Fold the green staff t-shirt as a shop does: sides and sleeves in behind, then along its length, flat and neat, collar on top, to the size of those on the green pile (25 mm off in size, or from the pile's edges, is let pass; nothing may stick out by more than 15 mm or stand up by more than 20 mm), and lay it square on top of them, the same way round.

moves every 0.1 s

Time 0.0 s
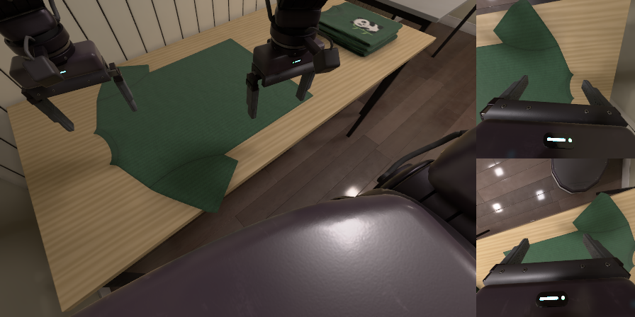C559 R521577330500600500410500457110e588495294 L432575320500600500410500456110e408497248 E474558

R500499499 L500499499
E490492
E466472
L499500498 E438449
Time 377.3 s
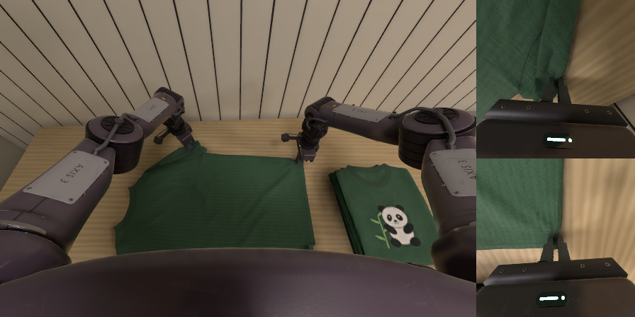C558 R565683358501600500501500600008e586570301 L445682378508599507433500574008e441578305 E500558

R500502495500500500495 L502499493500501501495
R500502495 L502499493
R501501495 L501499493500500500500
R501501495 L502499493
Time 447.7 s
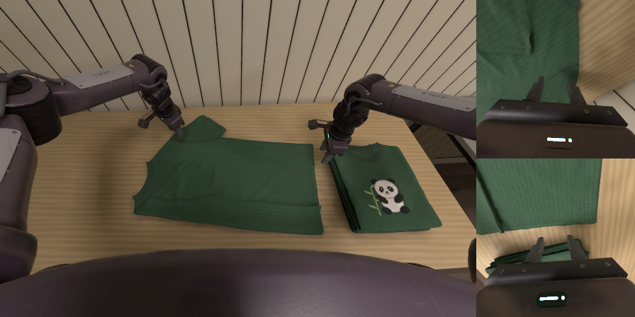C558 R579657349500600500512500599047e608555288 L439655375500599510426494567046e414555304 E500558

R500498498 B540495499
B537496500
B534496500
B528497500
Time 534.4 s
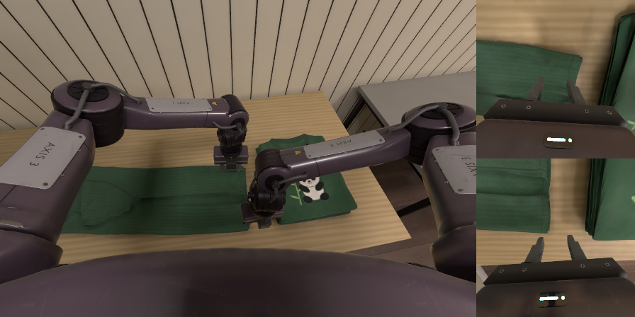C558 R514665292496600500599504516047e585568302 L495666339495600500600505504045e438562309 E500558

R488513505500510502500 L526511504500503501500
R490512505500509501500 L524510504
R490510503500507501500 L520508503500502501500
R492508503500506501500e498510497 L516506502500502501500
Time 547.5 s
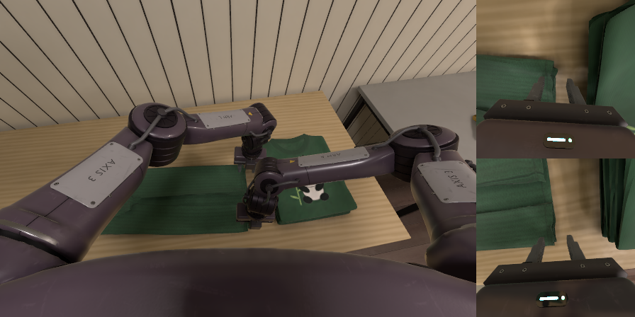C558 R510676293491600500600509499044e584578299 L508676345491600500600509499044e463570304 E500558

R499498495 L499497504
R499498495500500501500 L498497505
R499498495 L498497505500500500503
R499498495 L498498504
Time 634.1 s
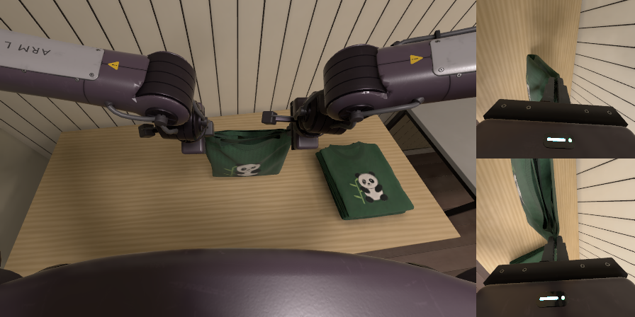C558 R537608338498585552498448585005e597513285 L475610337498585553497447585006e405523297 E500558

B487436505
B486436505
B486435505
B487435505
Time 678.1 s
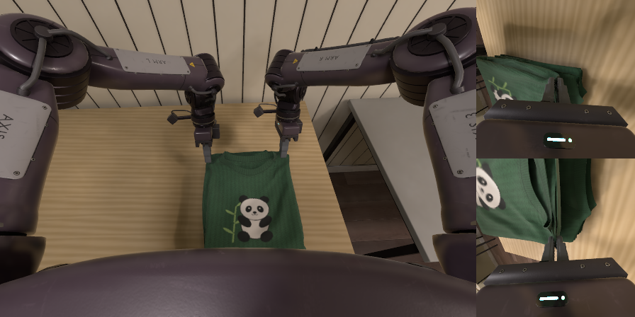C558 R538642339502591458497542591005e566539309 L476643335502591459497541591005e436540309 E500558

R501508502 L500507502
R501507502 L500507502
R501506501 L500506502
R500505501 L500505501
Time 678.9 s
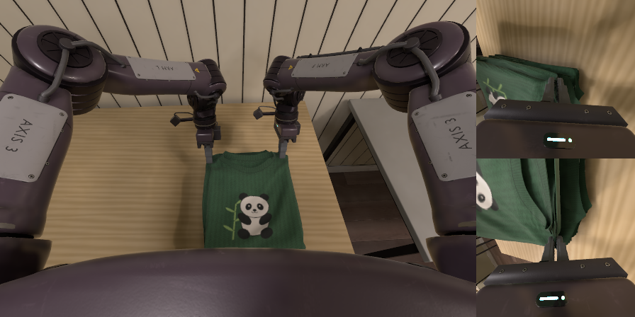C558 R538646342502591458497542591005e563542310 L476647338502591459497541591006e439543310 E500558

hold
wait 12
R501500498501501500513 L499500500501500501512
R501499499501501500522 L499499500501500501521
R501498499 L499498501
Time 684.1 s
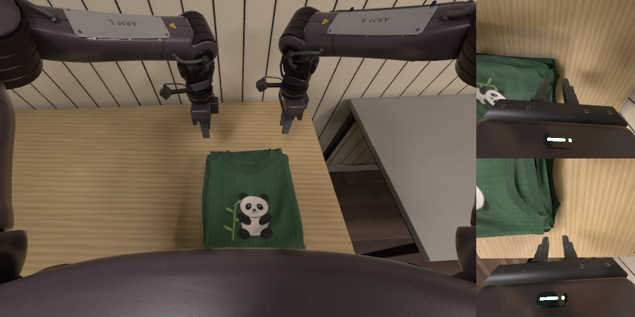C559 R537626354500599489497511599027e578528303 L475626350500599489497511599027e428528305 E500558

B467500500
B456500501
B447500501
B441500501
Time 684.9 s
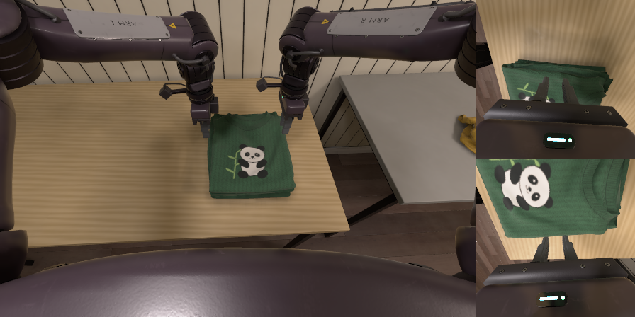C558 R537625355500600490497510599027e578528307 L475625351500600490497510599027e428528309 E500558

L500500499 B461500501
B472500501
B485500500
hold
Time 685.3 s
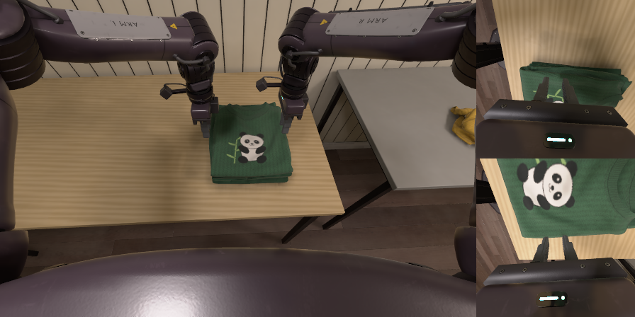C558 R537625356500600490497510599027e577528306 L475625352500600490497510599027e428529308 E500558

L500501502500500500500
L500500500
hold
hold
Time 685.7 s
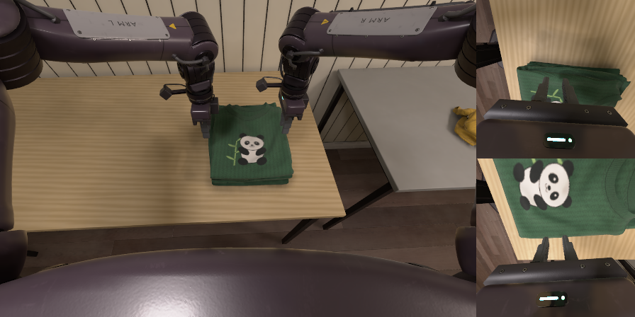C558 R537625354500599490497510599027e578528303 L475625350500599490497510599027e428528305 E500558

hold
hold
hold
hold
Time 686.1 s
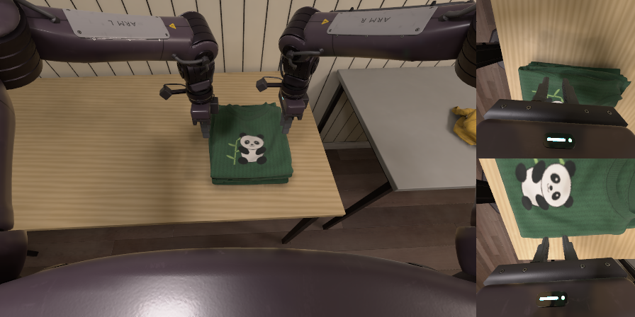C558 R537625355500599490497510599027e578528304 L475625351500600490497510599027e428528306 E500558

hold
R500500494501500500506 L497501503501500500511
R500502489502500500512 L494504509502500500522
R500505484503500500500 L491509517503501500500
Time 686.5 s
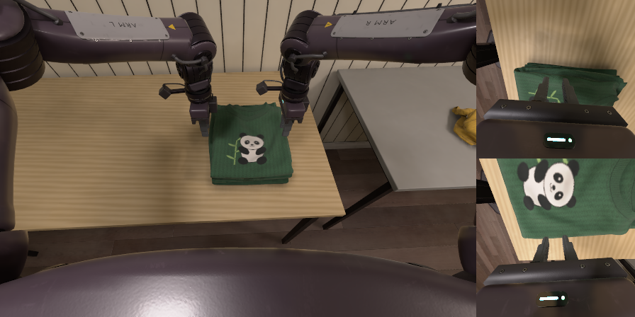C558 R537626352500600492497508600027e580528303 L474627354500600492497508600027e428529306 E500558

R500507480504500500518 L489512524504501500533
R500509478505500500500 L488515527505501500500
R499509477505500500511 L488517526505501500531
R499509480 L490517522504501500500
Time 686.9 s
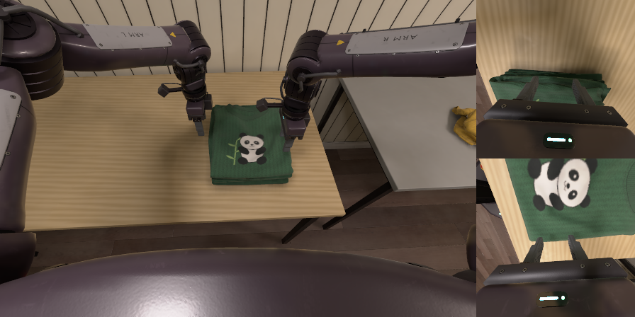C558 R537630343500600499497501600050e588528300 L469634366500600498499502600070e431534308 E500558

R499510484502501500500 L492516516503501500500
R500511488 L496518510e508520504
R500510492 L498519506
R499510495 L499521503
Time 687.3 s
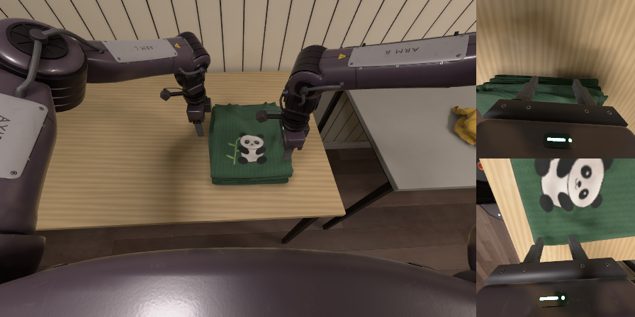C558 R537634339500600500498500600050e590530299 L467642371500600500499500600070e434541309 E500558

R500510495 L499520502
R500508496 L500517500
R500505497 L500511499
R499502498 L499505499
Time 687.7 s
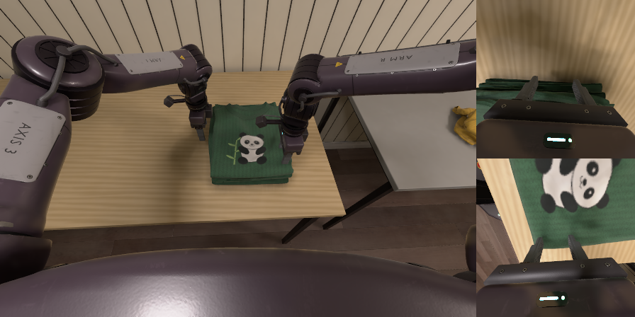C558 R537638337500600500498500600050e590532300 L467649372500600500499500600070e436546310 E500558

hold
hold
R500500499
hold
L500499498
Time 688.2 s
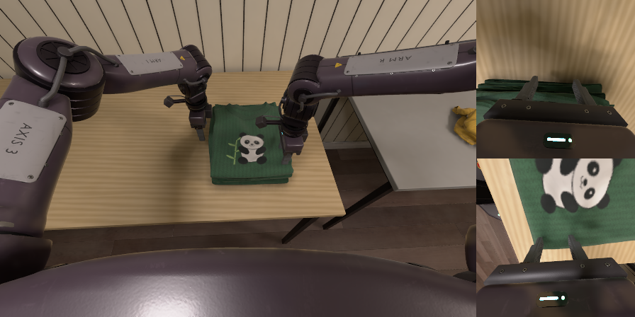C558 R537638338500600500498500600050e590533300 L467649372500600500499500600070e436547310 E500558

hold
R499500499
R499502499 L500499498
R500506499 L501499498
R500509499500499501500 L502499498
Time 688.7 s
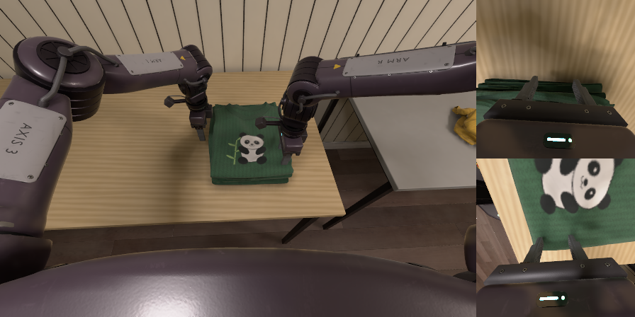C558 R537640338500600500498500600050e590533300 L467649372500600500499500600070e437547310 E500558

R500510499 L503499498
R500510498 L503499498
R500508498 L503499498
R500505499 L503500498
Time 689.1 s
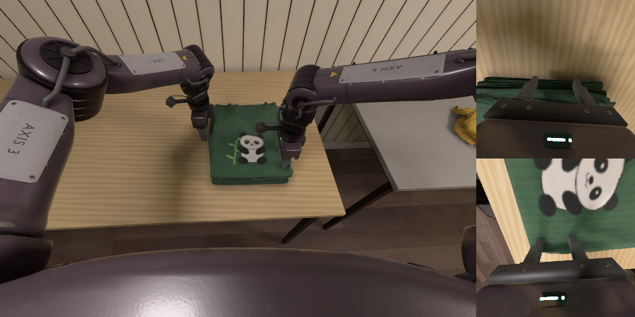C558 R537644337499600500497500600050e590536301 L469649372500600500499500600070e437547310 E500558

R500503499 L504500498
L504499498
L504499498
L504499498
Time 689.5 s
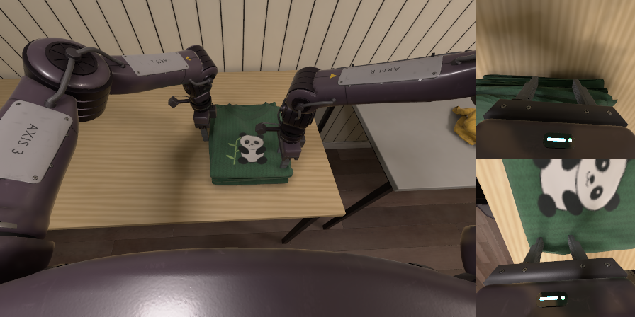C558 R537645338499600500497500600050e590536301 L471649372500600500499500600070e439547310 E500558

L503499498
L503499498
L503499498
L503499498
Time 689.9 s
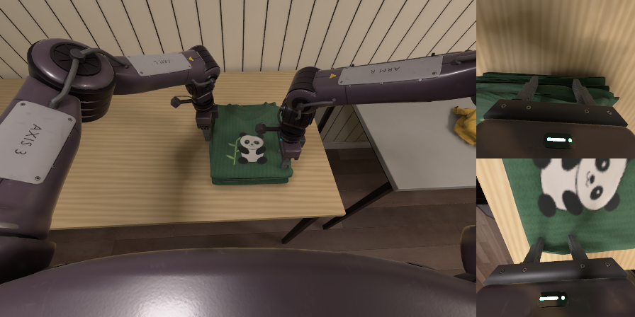C558 R537645338499600500497500600050e590536301 L472649371500600500499500600070e440547310 E500558

L502499498
L501499497
hold
hold
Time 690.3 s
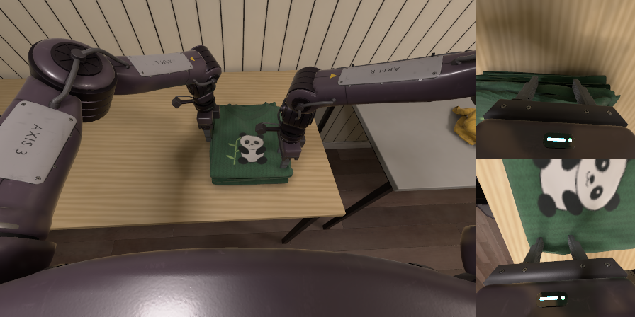C558 R537645338499600500497500600050e590536301 L473649371500600500499500600070e440547310 E500558

hold
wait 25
R499496499 L496499498500499499500
R499493499 L492499498
R499489499 L490498498
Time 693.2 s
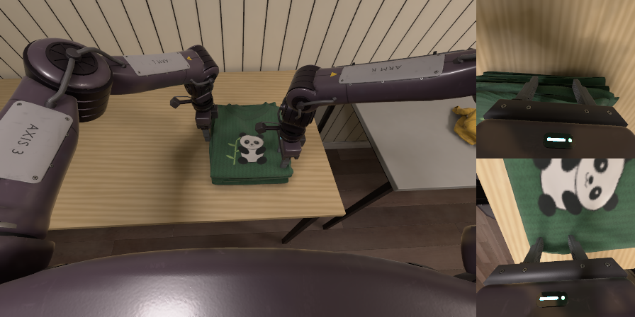C558 R537644337499600500497500600050e590536301 L472649371501600500498500600070e438547310 E500558

R499486499501501499500 L489497498
R501483500 L490493496
R502481502 L492487493
R504478505 L493479489
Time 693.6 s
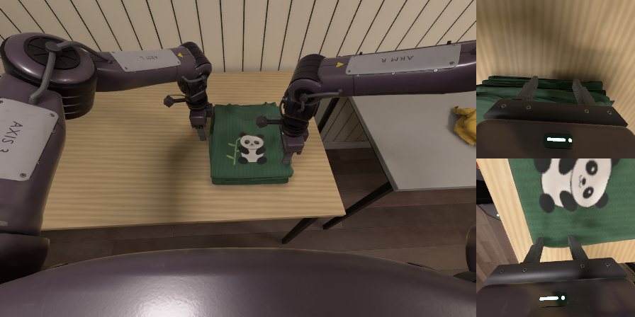C558 R537637338500600501498499600050e591532299 L468646370501600500498500600070e434544309 E500558

R506476505e499486497 L493473486
R507475507 L494469484
R507475508 L494468483
R507477508 L494469483
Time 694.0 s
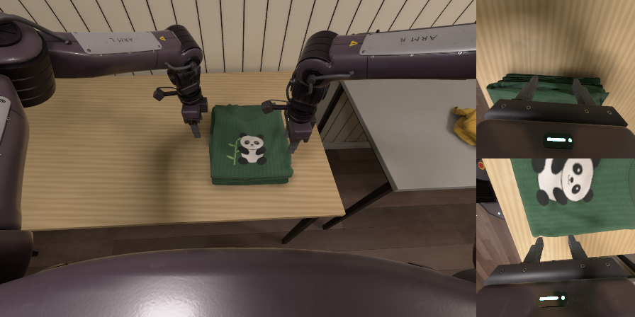C558 R540627342500600501498499600050e592527297 L465633364501600500498500600070e424536307 E500558

R506480507 L495472485
R505486505 L497479489
R503491502 L498486492
R501495501 L500493495
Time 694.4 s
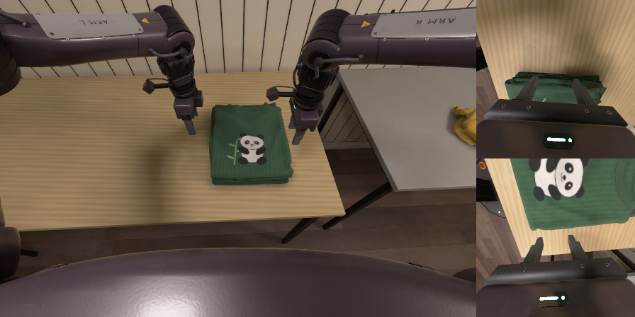C558 R543620345500600500498500600050e593524296 L464624359501600500498500600070e419530304 E500558

L500498498
hold
hold
R502498496500500500507 L498497495500500500505
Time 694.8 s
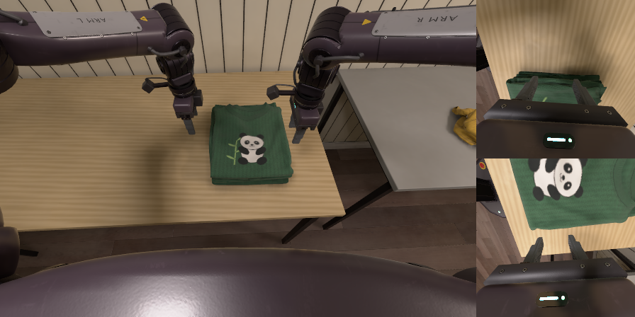C558 R543620345500600500498500600050e593524296 L464624359501600500498500600070e419530304 E500558

R505495493500500500515 L495494491500500500510
R509491489 L492489485
R512488485500500500522 L489486480500500500515
R515485482 L486483475
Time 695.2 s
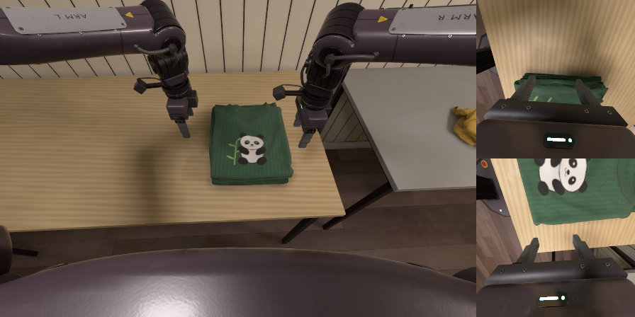C558 R546617341500600500498500600072e598522292 L461620353501600500498500600085e412528300 E500558

R518483480500500500508 L484480472500500501505e479487484
R520481478 L483478469e478483480
R521480477499500500507 L482477467500501500505e479479476
R522480476e517493477 L481477466e478482474
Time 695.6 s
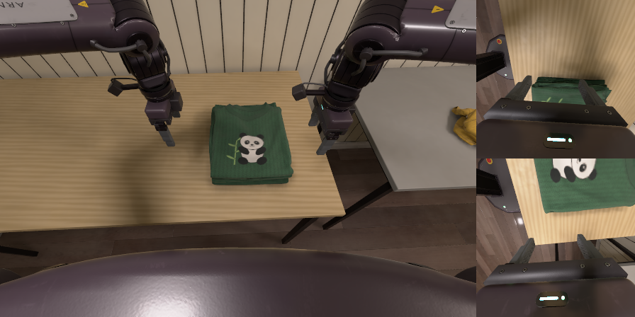C558 R555609332500600500498500600087e607520282 L453610341500600501499499600095e401520291 E500558

R522480476500500500508e515489474 L481477467499500500505e478488474
R520481477e514492475 L482479469e482487474
R518482479499500500507e513497478 L483480470500500500505e485488474
R516485482e509497481 L486482474e486493477
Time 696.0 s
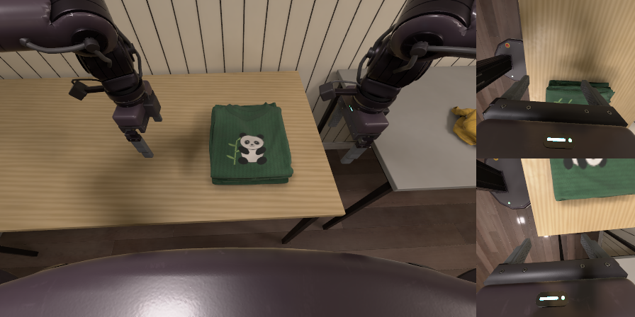C558 R564600322499600500497500600102e615517270 L445601328500600501499499600105e392515278 E500558

R514488485500500499508e506494483 L488486479499500501505e490495482
R510491489 L491490485e494495488
R506494493 L494493490
R503497497 L497497495500500500500
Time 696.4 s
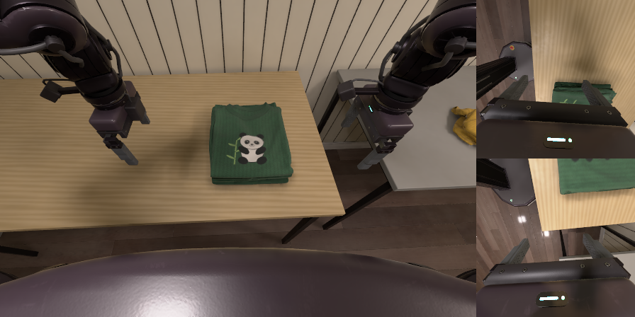C558 R568596318500600500497500600110e618516264 L441596321500600500499500600110e388513272 E500558

hold
L500499499
hold
hold
hold
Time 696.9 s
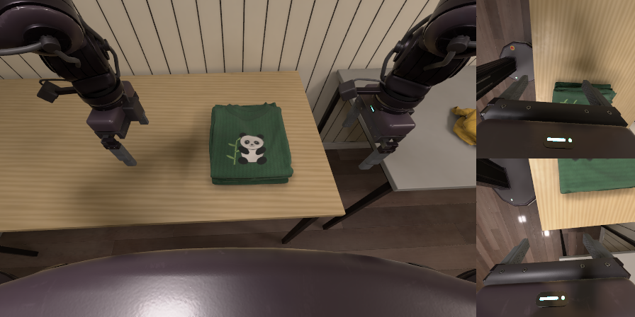C558 R569596318500600500497500600110e618516264 L441596320500600500499500600110e387513271 E500558

hold
L501500500
hold
hold
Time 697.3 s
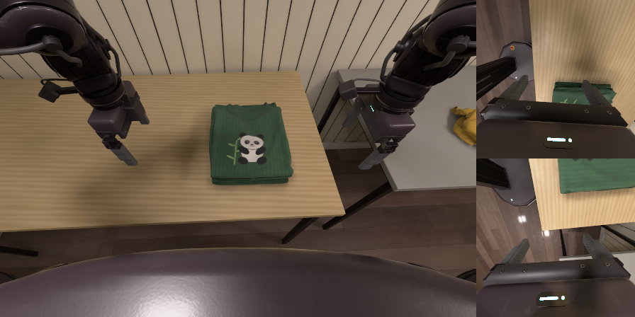C558 R569596318500600500497500600110e618516264 L441596321500600500499500600110e388513271 E500558

hold
L499499498
hold
hold
hold
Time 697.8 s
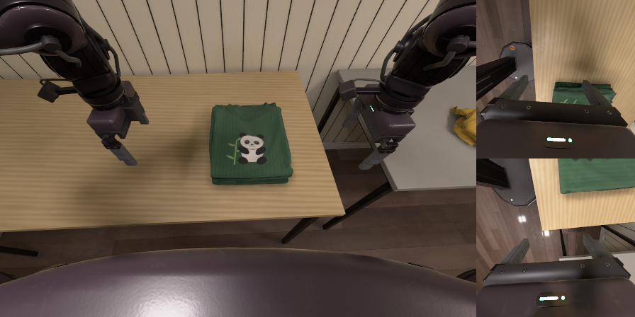C558 R569596318500600500497500600110e618516264 L441596321500600500499500600110e388513271 E500558

hold
hold
hold
hold
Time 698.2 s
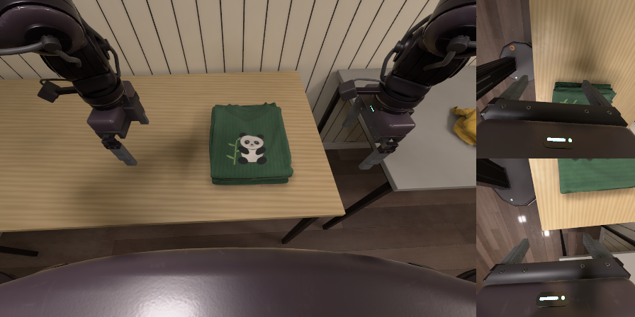C558 R569596318500600500497500600110e618516264 L441596321500600500499500600110e388513271 E500558

hold
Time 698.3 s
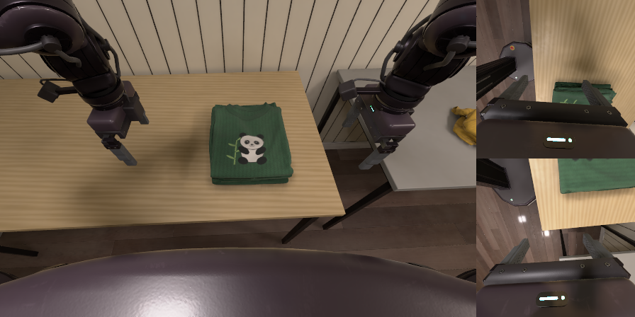C558 R569596318500600500497500600110e618516264 L441596321500600500499500600110e388513271 E500558

hold
hold
hold
hold
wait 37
done
